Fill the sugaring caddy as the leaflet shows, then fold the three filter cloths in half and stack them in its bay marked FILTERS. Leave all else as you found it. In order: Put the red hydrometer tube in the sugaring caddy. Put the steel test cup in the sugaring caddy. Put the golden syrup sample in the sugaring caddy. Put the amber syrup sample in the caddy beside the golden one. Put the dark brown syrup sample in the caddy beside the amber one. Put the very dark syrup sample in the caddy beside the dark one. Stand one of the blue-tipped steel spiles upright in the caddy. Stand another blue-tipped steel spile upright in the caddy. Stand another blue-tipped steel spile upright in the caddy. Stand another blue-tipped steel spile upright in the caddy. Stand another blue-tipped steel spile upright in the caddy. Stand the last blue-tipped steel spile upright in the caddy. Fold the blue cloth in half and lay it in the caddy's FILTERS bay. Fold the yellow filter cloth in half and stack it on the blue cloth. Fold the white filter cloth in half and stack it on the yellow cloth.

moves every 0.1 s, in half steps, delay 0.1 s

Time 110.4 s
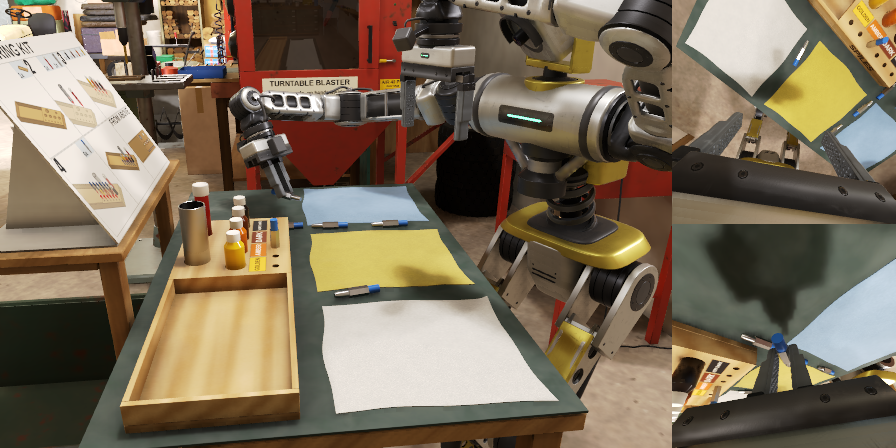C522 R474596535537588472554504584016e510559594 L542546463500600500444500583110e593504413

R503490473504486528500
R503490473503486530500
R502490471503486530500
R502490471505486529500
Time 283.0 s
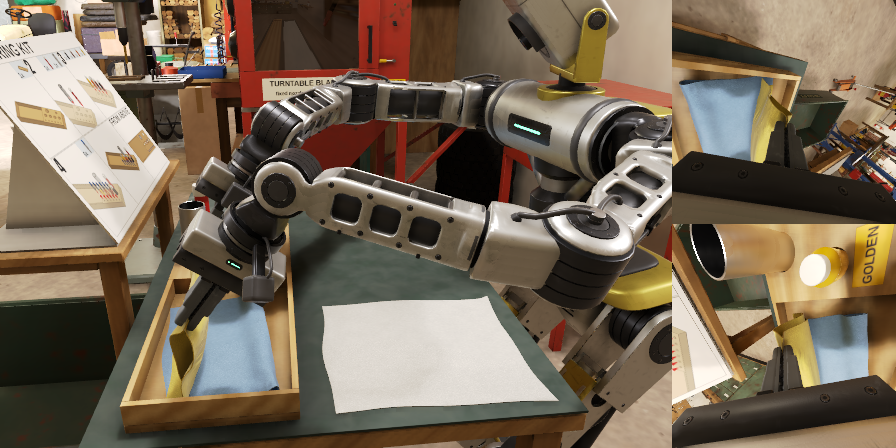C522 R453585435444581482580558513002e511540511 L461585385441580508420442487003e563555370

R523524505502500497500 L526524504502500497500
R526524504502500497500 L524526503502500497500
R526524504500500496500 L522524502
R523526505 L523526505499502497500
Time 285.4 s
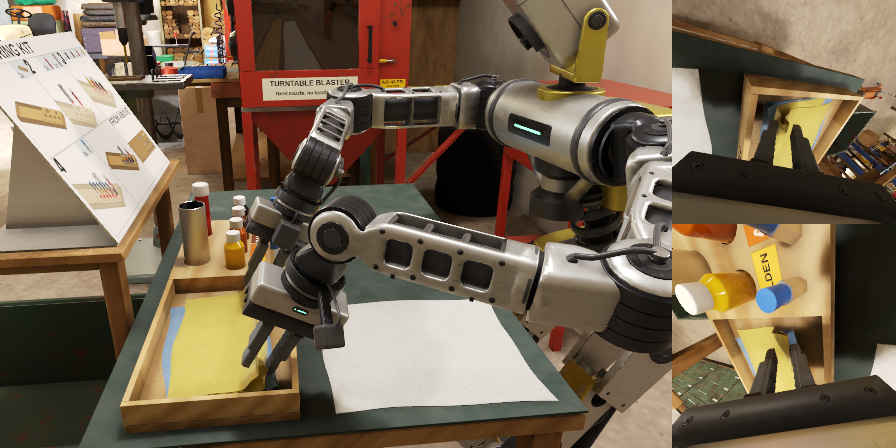C522 R472601437455588484587547514020e509546517 L480601388451587511413453485020e575562362

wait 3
R502496501 L502496501
R505490503 L506490499
R510482504 L511482497
R514476504500500500503 L514476497500500500503
R516468505 L517468496
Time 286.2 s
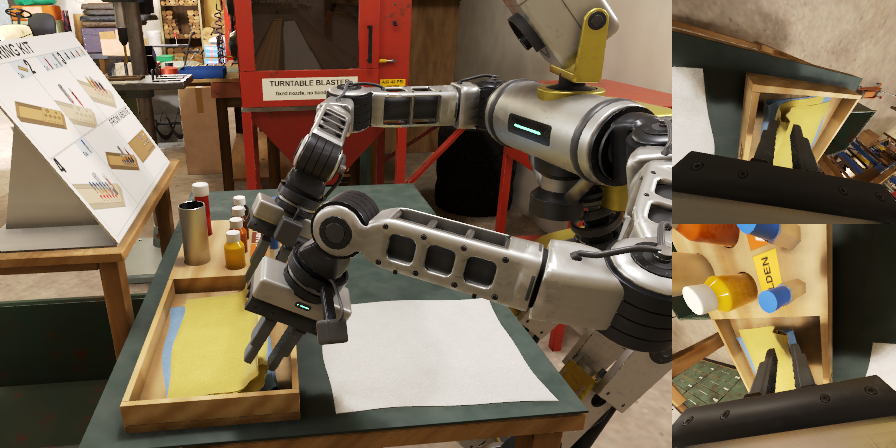C522 R473599438455588484587547514020e509545518 L481599388451587511413453485020e576561361

R517464506 L519464496
R517466506 L519466496
R516472505 L517472496
R510480504 L511482497
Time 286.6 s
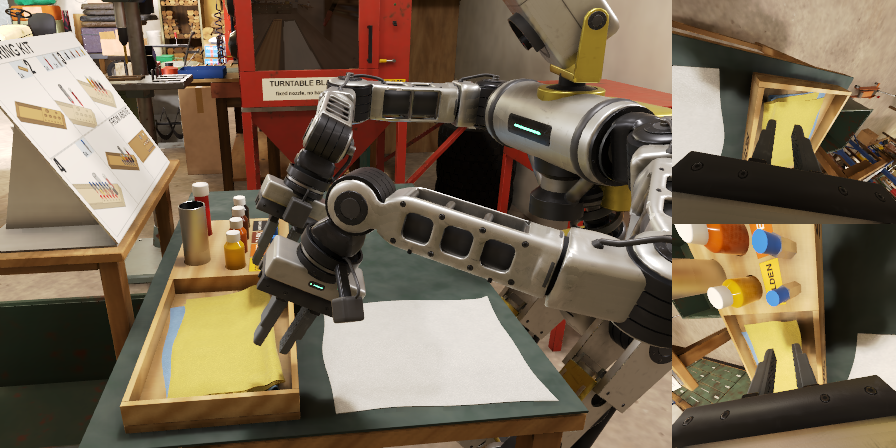C522 R476592439455588484587547514023e509542520 L485592387451587511413453485023e579558359

R505488503 L506488499
R502496501
hold
hold
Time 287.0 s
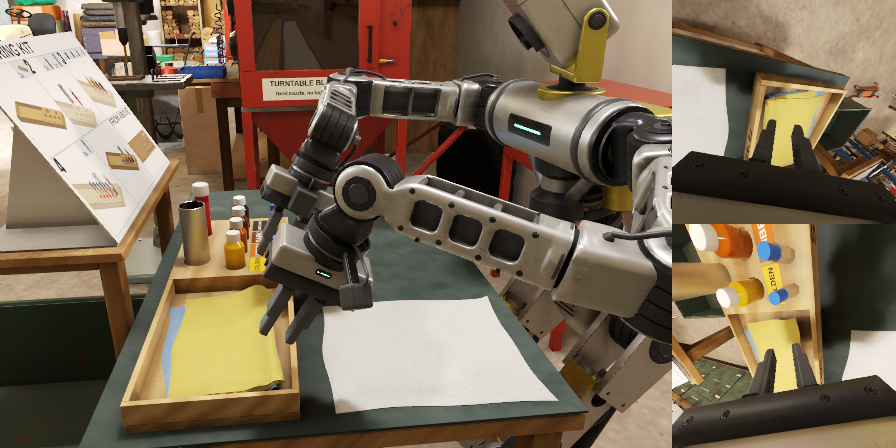C522 R478589440455588484587547514023e509540520 L487589387451587511413453486023e580557358

hold
R507498500499500497500 L507500500498500499503
R514498500500500496503 L514498500499500497505
R524496499501502494500 L523496500500502493500
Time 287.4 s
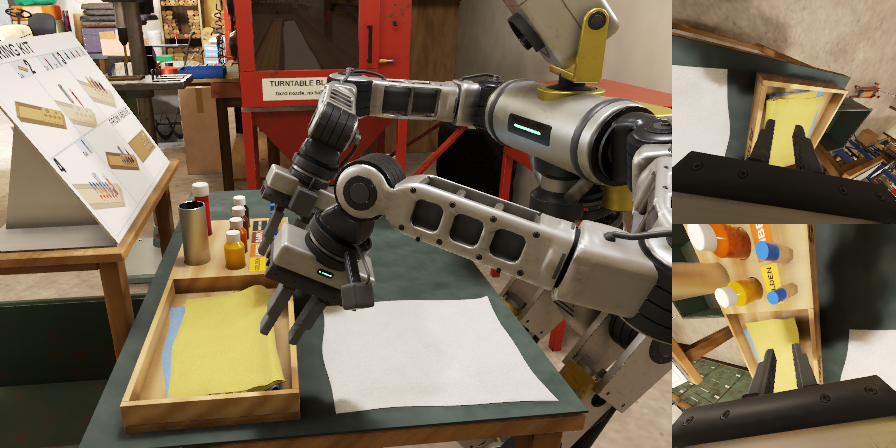C522 R479589440456588484588546514023e509540520 L488589387452587510413453486028e580557358

R534494498502502489505 L533494500502502489504
R550492498502502485500 L546496498501502487500
R562494499502502482500 L557496500502502482504
R570498497503502480500 L567498502503504480500
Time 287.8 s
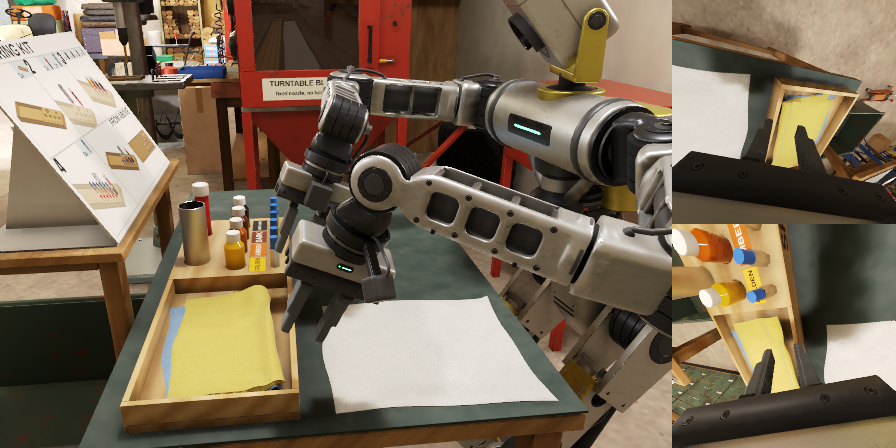C522 R488587439464592486591538513028e509539519 L496588387459591512409461487036e583556356

R576502495504502479504 L574502502502504478503
R580508496502502478500e502500485 L577508501502502478500
R582514497502502478500 L577512501502500478500
R580518496503500480500 L576518503502500478503
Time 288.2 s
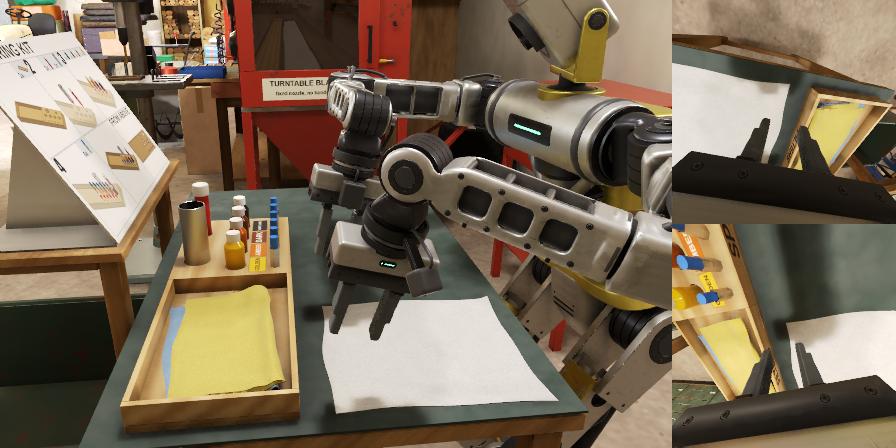C522 R504588439478597488596523512032e509539517 L512589387474596514404475488039e590554354

R580520496503500480503 L574520502502500478504
R572522498503500480500 L569524503504500479500
R565524498502500482500 L561526505503500483500
R558530498501500487500 L552528504502500485500
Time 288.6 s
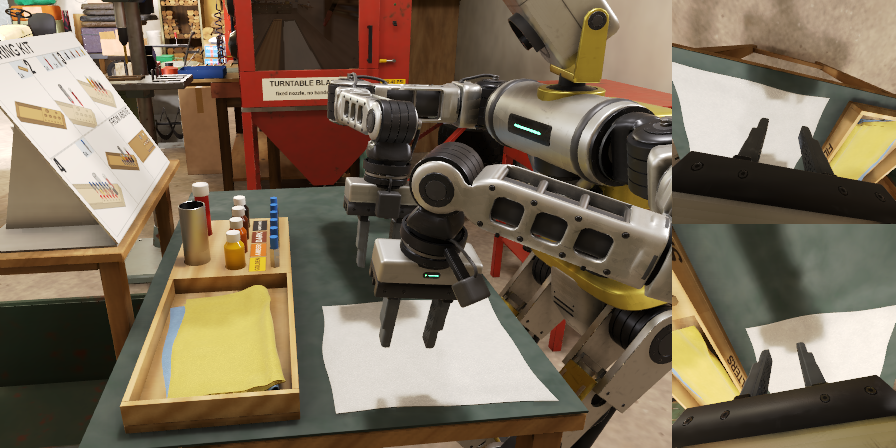C522 R519592438490599490599511512035e510542514 L525593388487598515401489487043e597554352

R547532501502500489500 L542530500501500487500
R534532502501500491500 L529530502501502491500
R523530500500500493500 L522530502501500494500
R516526501500500496500 L515524502e510498499
